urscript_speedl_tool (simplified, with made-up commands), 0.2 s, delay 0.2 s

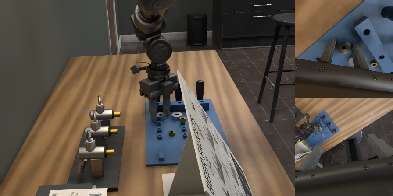R 98 41 1326, 0 100 0, 36 0 93, 110. L 13 529 1084, 0 100 0, 77 0 64, 39. Camera 552, -2 40 92, 100 5 0

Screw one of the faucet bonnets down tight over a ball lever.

right: speedl(in_tool([0.000, 0.000, 0.000, 0.00, 0.00, 0.00]), a=5)
right: rq_move(0)
left: speedl(in_tool([0.000, -0.001, -0.017, 0.00, 0.00, 0.00]), a=5)
left: rq_move(255)
